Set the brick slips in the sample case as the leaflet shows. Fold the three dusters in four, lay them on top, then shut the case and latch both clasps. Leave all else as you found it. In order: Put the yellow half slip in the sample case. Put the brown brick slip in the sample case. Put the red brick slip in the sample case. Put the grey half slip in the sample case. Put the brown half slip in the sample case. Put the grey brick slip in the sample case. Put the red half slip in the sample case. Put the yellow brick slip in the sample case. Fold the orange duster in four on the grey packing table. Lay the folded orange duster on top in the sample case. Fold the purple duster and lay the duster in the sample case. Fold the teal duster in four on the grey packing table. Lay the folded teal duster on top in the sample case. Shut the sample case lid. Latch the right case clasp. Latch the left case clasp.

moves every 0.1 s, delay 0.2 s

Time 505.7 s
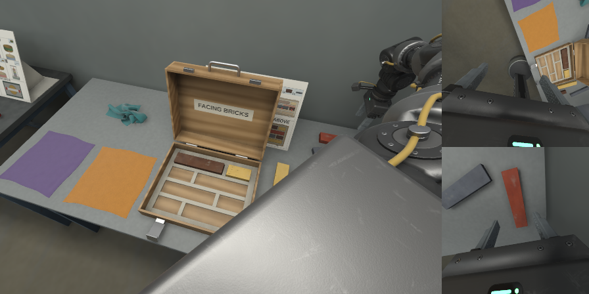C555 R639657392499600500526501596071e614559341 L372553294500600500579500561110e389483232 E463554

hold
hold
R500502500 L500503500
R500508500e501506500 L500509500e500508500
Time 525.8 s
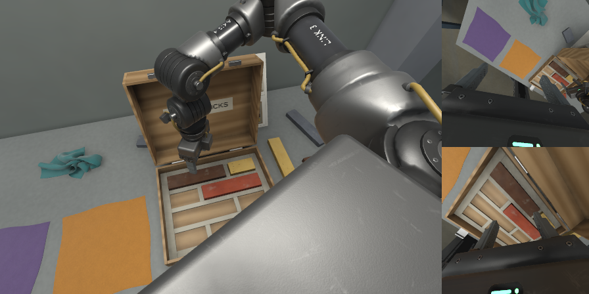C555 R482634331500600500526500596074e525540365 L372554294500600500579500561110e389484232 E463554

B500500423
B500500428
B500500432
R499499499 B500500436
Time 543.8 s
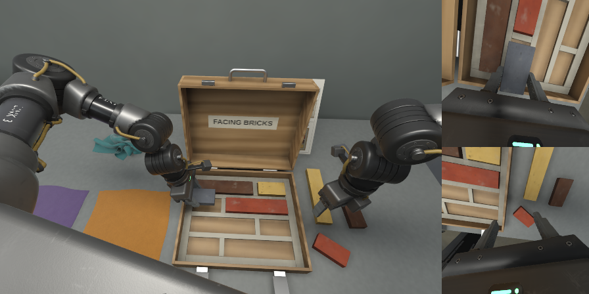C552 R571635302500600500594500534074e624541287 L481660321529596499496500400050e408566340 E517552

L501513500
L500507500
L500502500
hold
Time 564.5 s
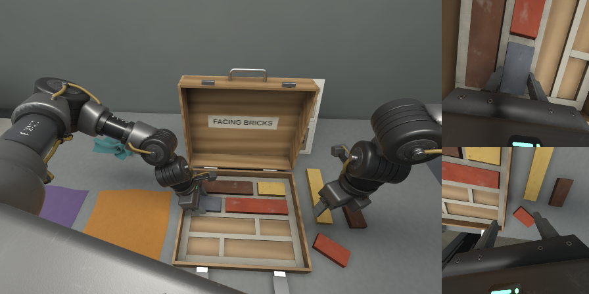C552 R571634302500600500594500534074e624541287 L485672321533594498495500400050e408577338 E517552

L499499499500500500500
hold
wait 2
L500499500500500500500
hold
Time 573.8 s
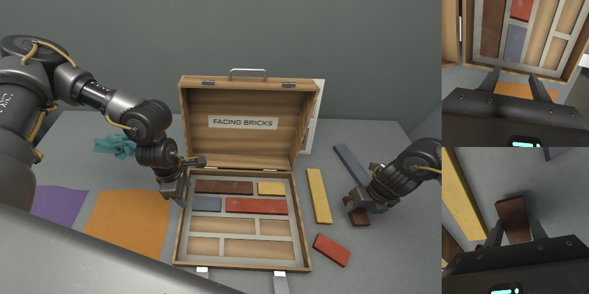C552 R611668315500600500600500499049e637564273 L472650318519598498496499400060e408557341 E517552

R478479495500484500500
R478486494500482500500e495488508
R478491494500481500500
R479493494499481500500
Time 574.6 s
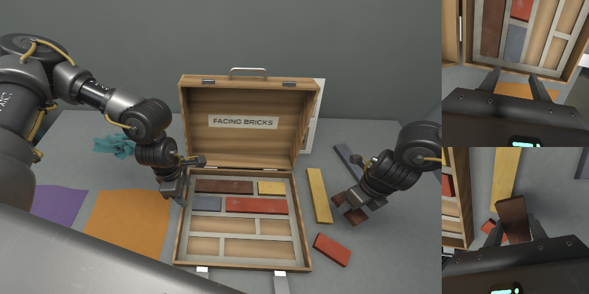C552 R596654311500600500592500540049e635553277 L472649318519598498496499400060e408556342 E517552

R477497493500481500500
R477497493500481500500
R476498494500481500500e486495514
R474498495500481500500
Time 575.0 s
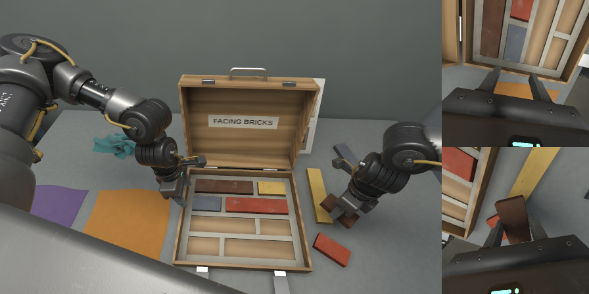C552 R586653308500600500576500565049e632553280 L472649318519598498496499400060e408556342 E517552

R473499495500482500500
R471500494500482500500
R470500495500481500500
R468501495500481500500
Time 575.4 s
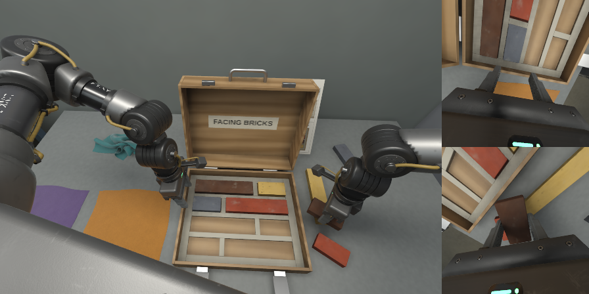C552 R577653306500600500558500581049e625553287 L472650318519598498496499400060e408557342 E517552

R467503495500481500500
R465504495500481500500
R464506496500482500500
R463509496500482500500e465507519
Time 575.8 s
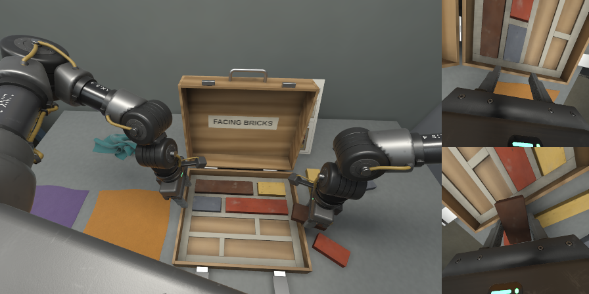C552 R563654304500600500531500595049e615554294 L472650318519598498496499400060e408557342 E517552

R464514496500485500500
R469519497500489501500
R479523498500494501500
R489524499500497500500
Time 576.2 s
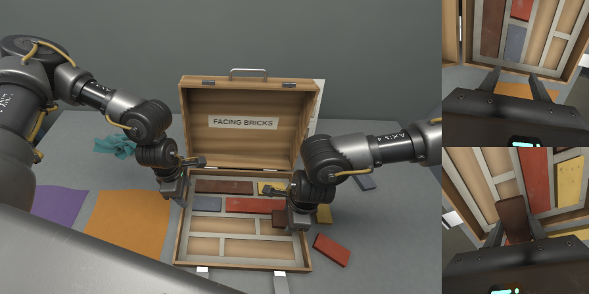C552 R548659302500600500508500600049e602558301 L472650318519598498496499400060e408557342 E517552

R495520500
R498514500
R498507500
R499502500
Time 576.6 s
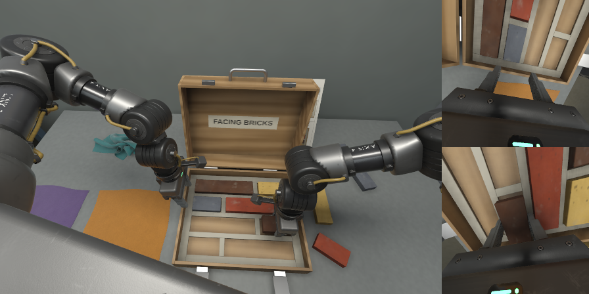C552 R543668302500600500504500600049e595566303 L472650318519598498496499400060e408557342 E517552

hold
hold
hold
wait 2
R500501499
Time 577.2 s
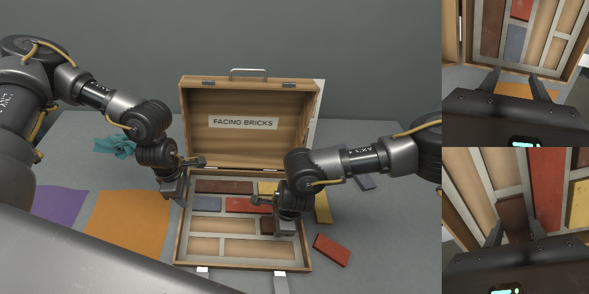C552 R543670302500600500504500600049e595568303 L472650318519598498496499400060e408557342 E517552

R500503500
hold
hold
hold
R500500499
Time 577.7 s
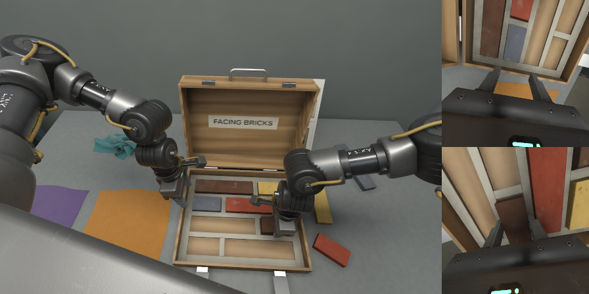C552 R543670302500600500504500600049e595569303 L472650318519598498496499400060e408557342 E517552

hold
R500501499
R500502499
R500503499
R500502500
R500502500
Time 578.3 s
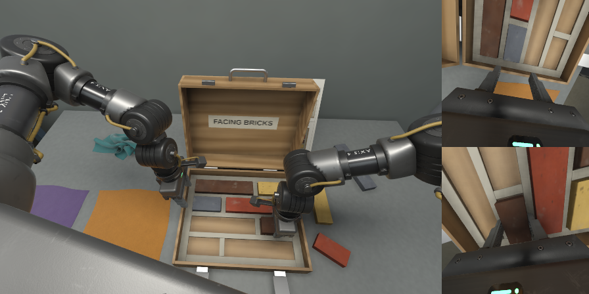C552 R543671302500600500504500600049e595570302 L472650318519598498496499400060e408557342 E517552

R500502500
R500502499
R500501500
R500502500
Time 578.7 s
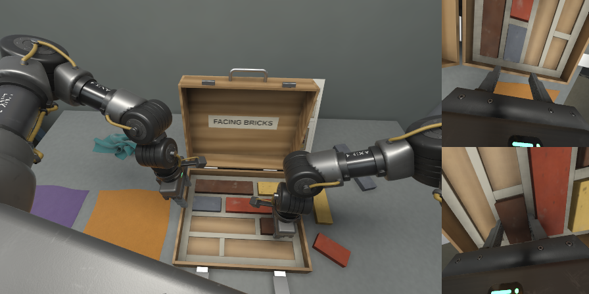C552 R543673302500600500504500600049e595571302 L472650318519598498496499400060e408557342 E517552

R500503500
R500504500
R500500500
hold
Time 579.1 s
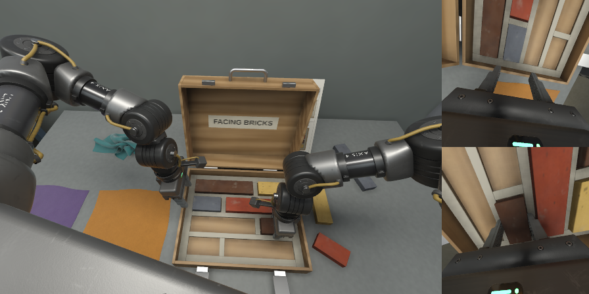C552 R543673302500600500504500600049e595571302 L472650319519598498496499400060e408557342 E517552

hold
hold
hold
hold
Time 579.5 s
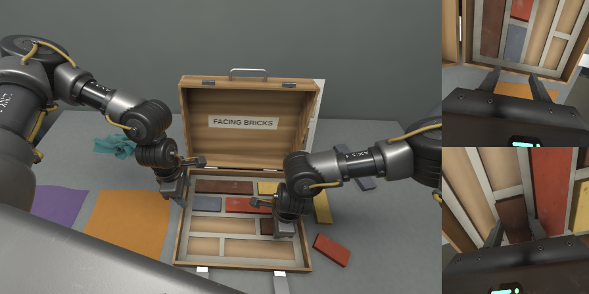C552 R543673302500600500504500600049e595571302 L472650318519598498496499400060e408557342 E517552

R500500500500500500510
R500500500500500500506
hold
hold
hold
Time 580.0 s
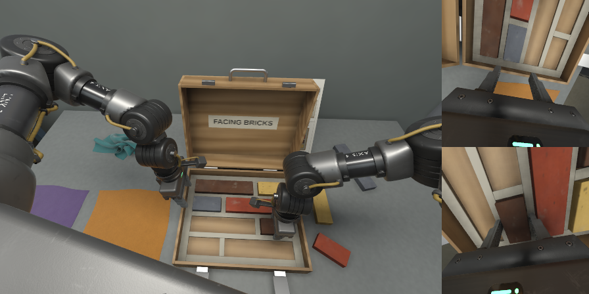C552 R543673302500600500504500600059e595571302 L472650318519598498496499400060e408557342 E517552

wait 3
R500494500
R500486500
R500476500
R502470500500501500505
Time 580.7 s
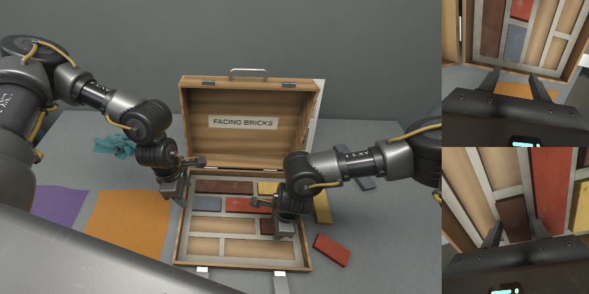C552 R543672302500600500504500600055e595570302 L472650318519598498496499400060e408557342 E517552

R512465504500505500500
R522465508500509500506
R529471511500512500500
R530479511500512500503e528479488
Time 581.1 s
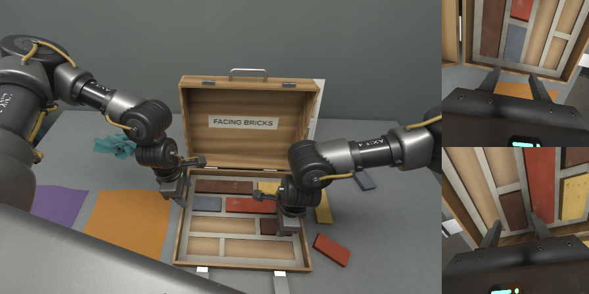C552 R545661302500600500507500600060e598562303 L473650318519598498496499400060e408557342 E517552

R527487509499511500500e522484489
R522491508499509500500
R517494507500507500500
R512497504500505500500
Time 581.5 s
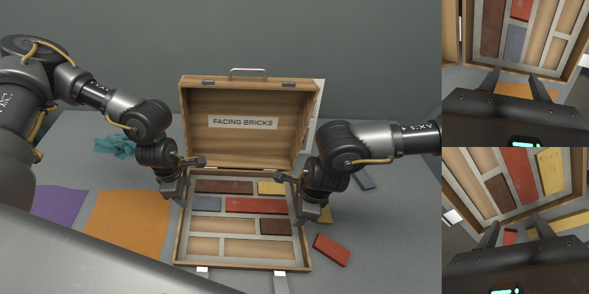C552 R556651307500600500523500597068e608553298 L472650318519598498496499400060e407557342 E517552

R507499502
R503500501500501500500
hold
hold
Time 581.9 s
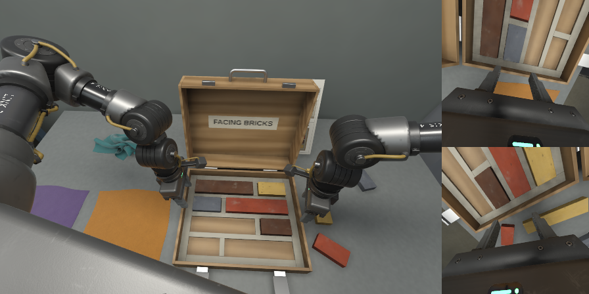C552 R561650309500600500530500595068e613551296 L472650318519598498496499400060e408557342 E517552

hold
R501500499 B500500501
L499500500 B499500503
R502500500 L498500499 B499500504
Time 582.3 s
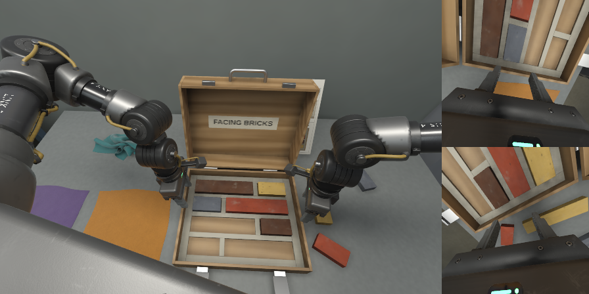C552 R562650309500600500531500595068e613551295 L472650318519598498496499400060e408557342 E517552

R502499500500501500500 L497500499500499500500 B499500506
R503499500 L497500499 B498500507
R503500500500501500500 L497500499500499500500 B498500509
R504500499500501500500 B498500510
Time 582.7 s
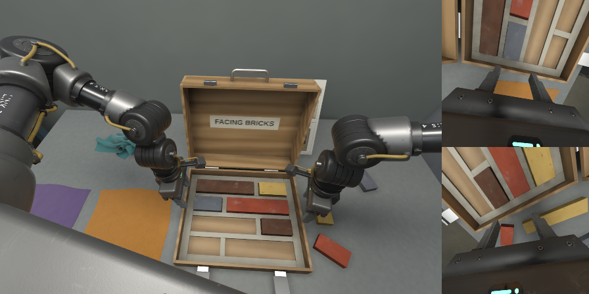C552 R562650309500600500531500595068e614551295 L472650318519598498496499400060e407557341 E517552

R506500498500502500500 L498499499 B497500511
R508500498500502500500 L498500500 B496500512
R509500498500502500500 L498500499500499500500 B497500513
R509500497500502500500 L498500499 B497500514
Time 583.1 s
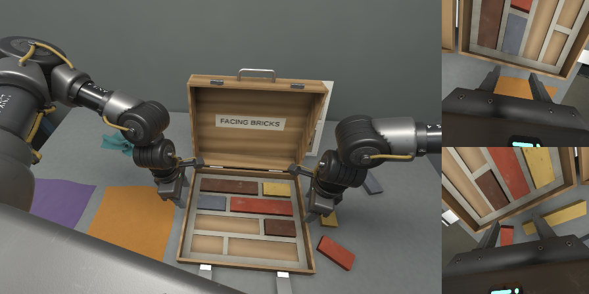C552 R564650309500600500533500594068e615551294 L471650318519598498497499400060e406557341 E517552

R509500497500503500500 L498500499 B496500515
R510500497500503500500 L498500500 B495500517
R511499496500503500500 L498499499500499500500 B496500518
R511499496500503500500 L498499499 B496500519
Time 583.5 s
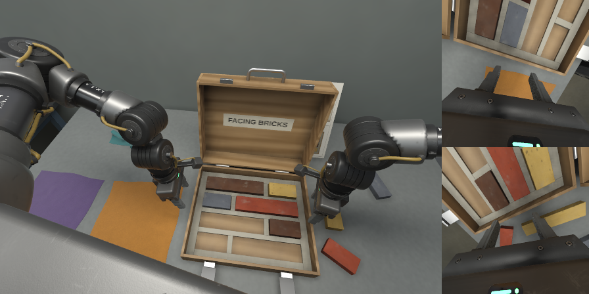C552 R568650308500600500536500593068e619551292 L470650318519598498498499400060e405557340 E517552

R513500496500504500500 L498500500 B495500519
R514500495500504500500 L498501500 B494500520
R514500493500504500500 L498500499 B494500521
R513500493500504500500 L498499499500499500500 B495500522
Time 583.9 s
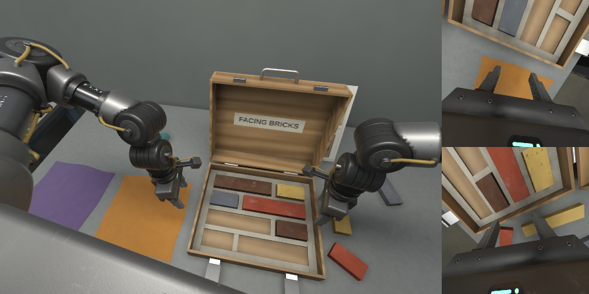C552 R573650306499600500540500592068e623551288 L469650318519598498499499400060e404557340 E517552

R514500493500505499500 B495500523
R515500494500505499500 L499500500 B494500523
R516500493500504500500e512495488 B494500524
R516500491500504500500e513497487 L499500499 B494500524
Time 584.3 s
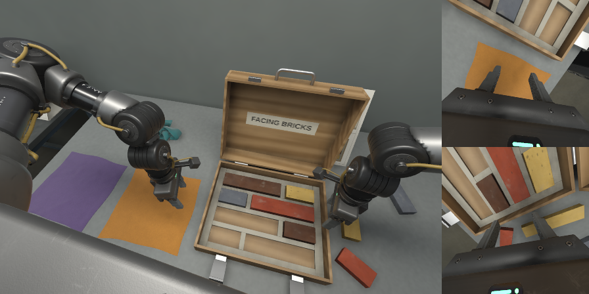C552 R578650304500600500546500589068e628551284 L469650318519598499500499400060e403557340 E517552

R516500491500505500500e513498486 L499500499e498500500 B493500525
R516500491500505500500 B493500524
R516499490500505500500 B494500525
R516499490500505500500 B494500525
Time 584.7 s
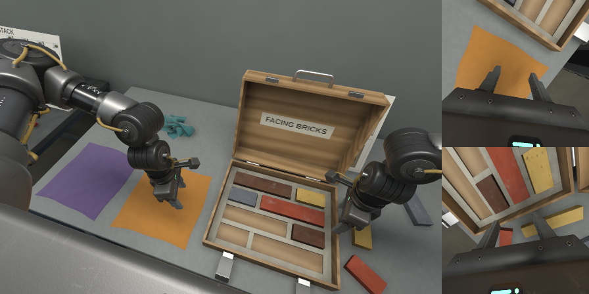C552 R585650300500600500552500586068e633551279 L468651317519598498500498400060e403558340 E517552

R516500490500505500500 L500500500 B494500525
R516500489500506500500 B493500525
R516500488500506500500 B493500525
R515500487500505500500 B494500525
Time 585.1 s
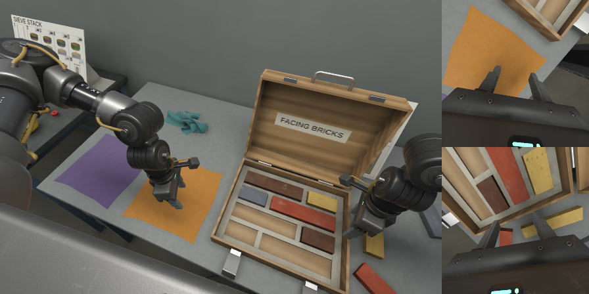C552 R592650296500600500558500582068e639550272 L468650317519598498500498400060e403557340 E517552

R515500487500505500500 B494500525
R515500488500505500500 B494500524
R515500488500505500500 B494500524
R515500487500505500500 B494500524
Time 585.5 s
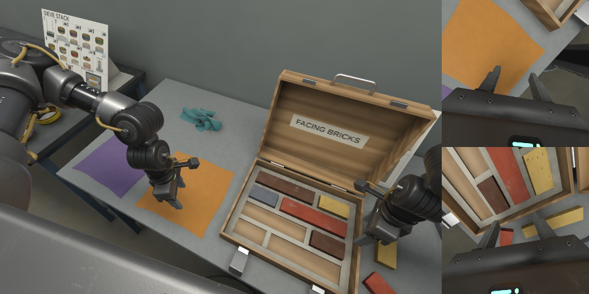C552 R598650292500600500564500577068e644551265 L468650317519598499500499400060e403557340 E517552

R514500487500505500500 L501500500 B494500523
R513500487500505500500 B494500522
R513500487500505500500e507497485 B494500521
R512500487500504500500e507497484 L501500501 B495500521
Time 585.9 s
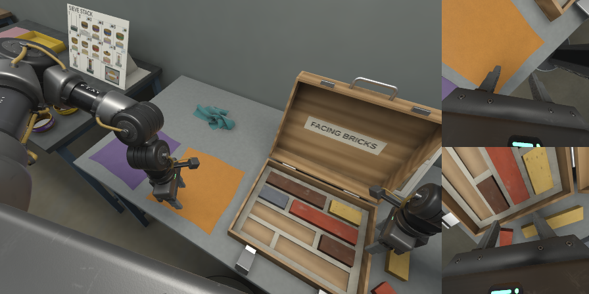C552 R604650287500600500569500572068e649551257 L468650317519598498500499400060e403557340 E517552

R511500487500504500500 B495500520
R511500488500504500500 L502499500 B495500519
R511500488499505500500 L502500500500501500500 B495500518
R510500488500504500500 L502500500 B496500517
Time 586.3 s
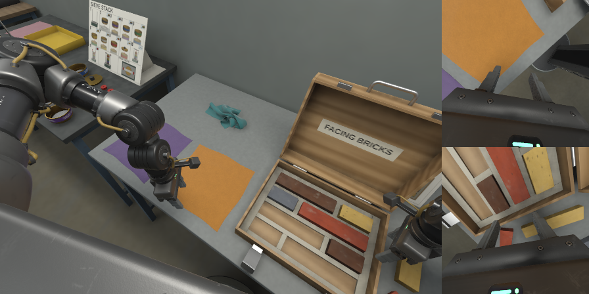C552 R609649281500600501574500568068e652550250 L469650318519598498500499400060e403557340 E517552

R509500488500504500500 B496500516
R508500489500504500500 L502500501 B496500515
R508500490500503500500 B496500514
R507500490500503500500 L502499500500501500500 B497500512
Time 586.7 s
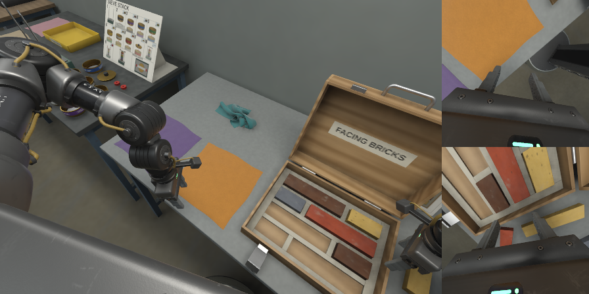C552 R613649277500600500578500563068e654550242 L469650318519598498499499400060e404557340 E517552

R507500490500503500500 L502499500 B497500511
R506500491500503500500 L503500500 B498500510
R505500492 B498500509
R504500493500502500500 L502500501500501500500 B498500508
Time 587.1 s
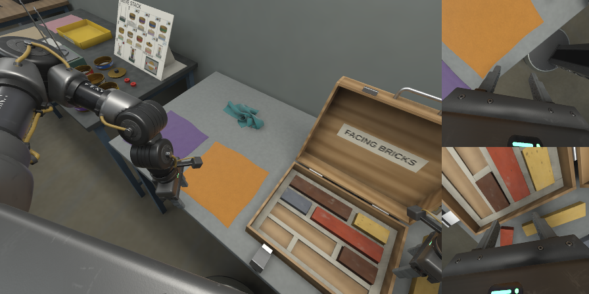C552 R616649272500600500581500559068e656551236 L470650318519598498498499400060e405557341 E517552

R504500494500502500500 L502500501 B498500506
R504500494500502500500 L502500500 B499500505
R503500495 L503500500 B499500503
R502500496500501500500 L503500501500501500500 B499500502
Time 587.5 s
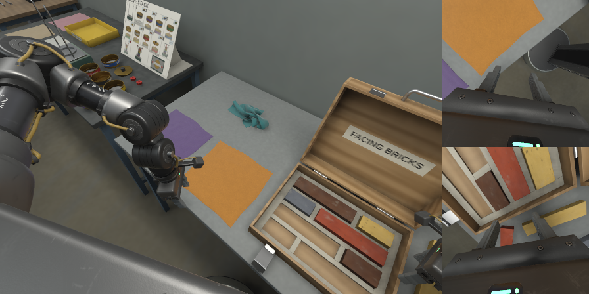C552 R618649269500600501582500557068e657551232 L471650318519598498497499400060e406557341 E517552

R502500496 L503500501
R501500497500501499500
R500500498 L501500500
hold
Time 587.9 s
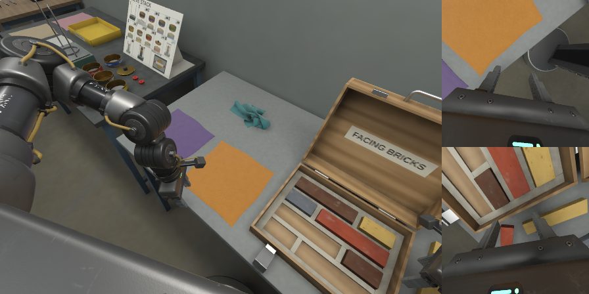C552 R619650268500600501583500556068e657551229 L472650318519598498496498400060e407557341 E517552

hold
hold
R506500498500502500500
R513500496500505500500
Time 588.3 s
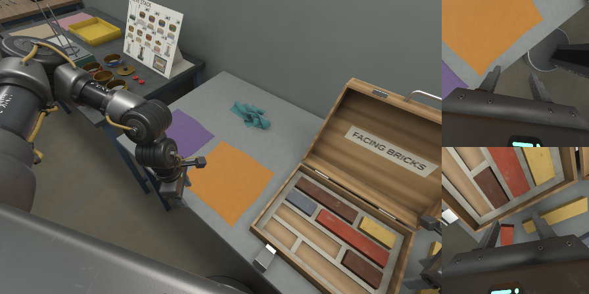C552 R619650267500600501584499555068e657551229 L472650318519598498496498400060e407557341 E517552

R521499494500509500500
R528499492500511500500
R537500491500514500500
R543500490500517500500
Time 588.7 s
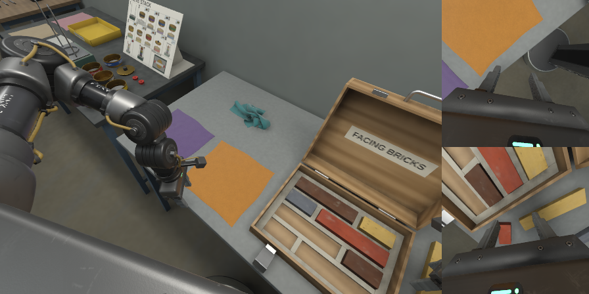C552 R626649265500600500588499547068e658551224 L472650318519598498496498400060e407557341 E517552

R547500491500518500500
R549500492500518500500
R549500494500518500500
R550500495500518500500
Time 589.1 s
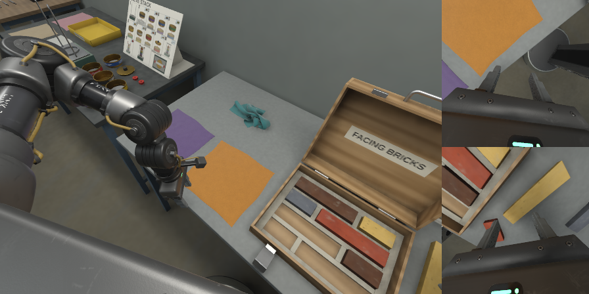C552 R641649262500600500596500529068e658552211 L472650318519598498496499400060e407557342 E517552

R551500497500518499500
R551500498500518499500
R552501499500518499500e501497511 Le500500501
R552504501500517500503
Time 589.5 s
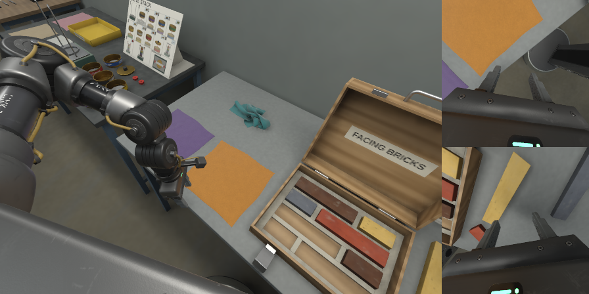C552 R661650260499600500600501503068e658553206 L472650318519598498496499400060e407557342 E517552

R552506504500517499500
R549509505500516499500
R545510506500514499500
R540511507500512499500
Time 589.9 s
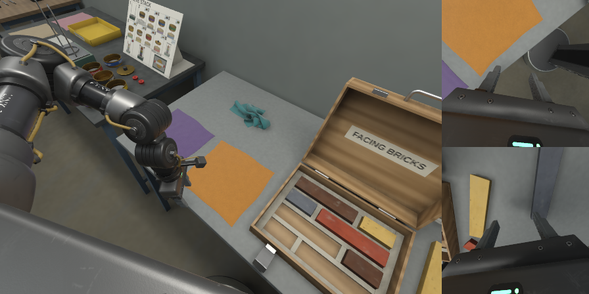C552 R685651261499600500597501475071e658552213 L472650318519598498496499400060e407557342 E517552

R533510506500510499500
R525508505499507500500
R519506504499505500500
R514504504500504499500
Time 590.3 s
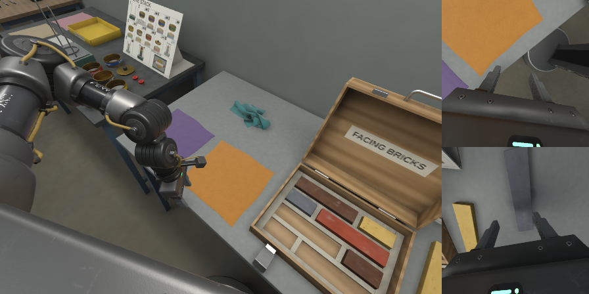C552 R701655263499600500592501460071e657556227 L472650318519598498496499400060e407557341 E517552

R508502502
hold
hold
hold
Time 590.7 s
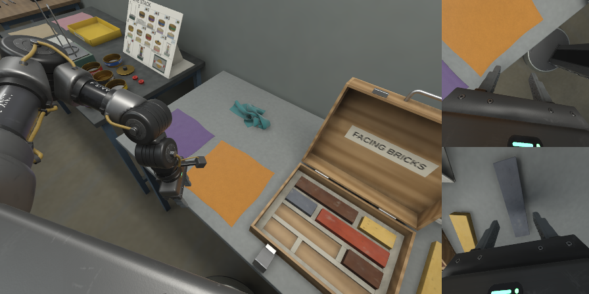C552 R706657264500600500590500456071e655561236 L472650318519598498496498400060e407557341 E517552

hold
hold
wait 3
R500505501
R501511503
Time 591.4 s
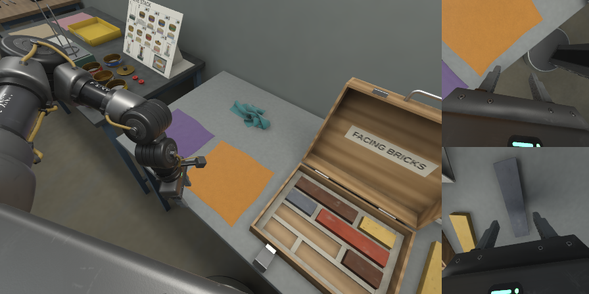C552 R706657265500600500590500456071e655561237 L472650318519598498496499400060e407557342 E517552

R502518504
R503522504500501500497
R502525503
R501525502500500500496
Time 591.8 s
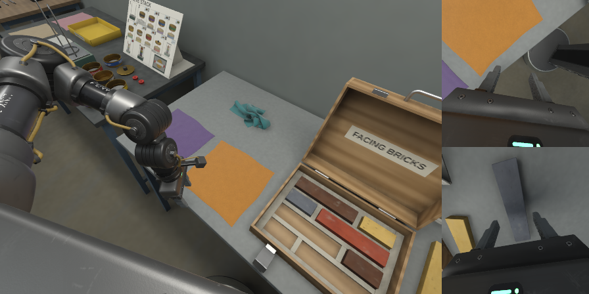C552 R706662266500600500590500456071e654565240 L472650318519598498496499400060e407557342 E517552

R500522500
R500518500
R500514500
R500510501
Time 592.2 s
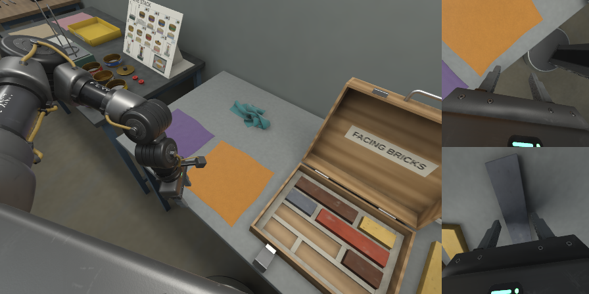C552 R707671266499600500589501455064e649576246 L472650318519598498496499400060e407557341 E517552

R501505500
R500502500
hold
hold
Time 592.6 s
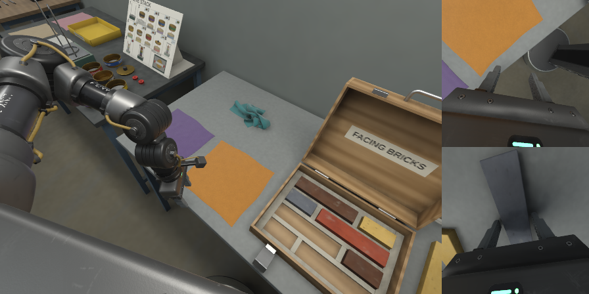C552 R707675267500600500589500455064e647581248 L472650318519598498496499400060e407557342 E517552

hold
hold
hold
R501500500
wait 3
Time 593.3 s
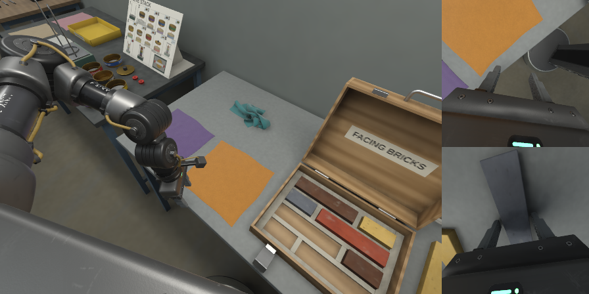C552 R707675267500600500589500455064e647581248 L472650318519598498496499400060e407557342 E517552

R500499500500501500460
R500499500500500500460
R500500500500500500460
R499500500500500500460
R499500500500500500490
